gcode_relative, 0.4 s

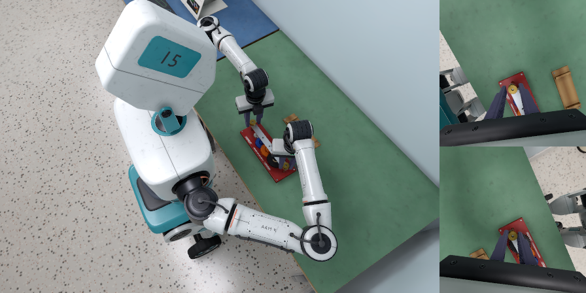R 387 -188 81, 0 0 -100, -85 53 0, 25. L 372 31 81, 0 0 -100, 98 -21 0, 35. Base. Camera 55 -450 1056, 14 41 -90, 89 -45 -7

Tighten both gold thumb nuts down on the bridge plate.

T1 G91 G1 X0.0 Y0.0 Z0.0 A0.0 B0.0 C0.0 S0.0
T2 G91 G1 X0.0 Y0.0 Z0.0 A0.0 B0.0 C0.0 S0.0
